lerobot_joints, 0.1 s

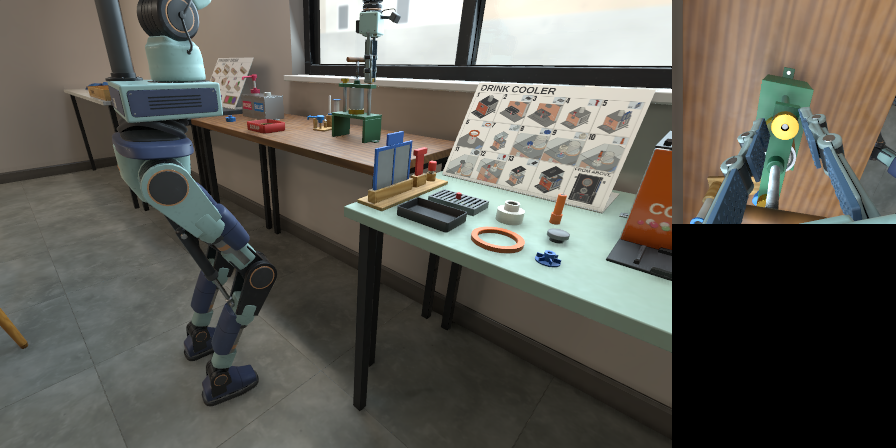R joints -17 48 -42 70 -148 -72 -148, 634 -57 1000, 1 0 -100, -83 -56 -1, 38. Torso joints 362. Base. Camera -204 -1029 1036, 53 74 -42, 81 -58 0
{"j1.pos": -17.3, "j2.pos": 48.5, "j3.pos": -41.7, "j4.pos": 70.0, "j5.pos": -148.2, "j6.pos": -72.1, "j7.pos": -148.1, "grip.pos": 28, "t1.pos": 362.3, "forward.pos": 0.0, "left.pos": 0.0, "turn_left.pos": 0.0}

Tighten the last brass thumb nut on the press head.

{"j1.pos": -17.4, "j2.pos": 48.4, "j3.pos": -41.9, "j4.pos": 70.3, "j5.pos": -148.2, "j6.pos": -72.0, "j7.pos": -147.7, "grip.pos": 0, "t1.pos": 362.3, "forward.pos": 0.0, "left.pos": 0.0, "turn_left.pos": 0.0}
